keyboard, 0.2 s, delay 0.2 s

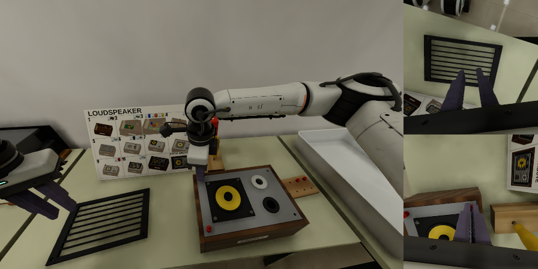R -4 393 260, 0 100 0, 11 0 99, 4. L -349 357 141, 0 100 0, -86 0 -50, 24. Base. Camera 1307, 0 64 77, 100 0 0

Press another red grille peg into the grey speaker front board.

R> z10
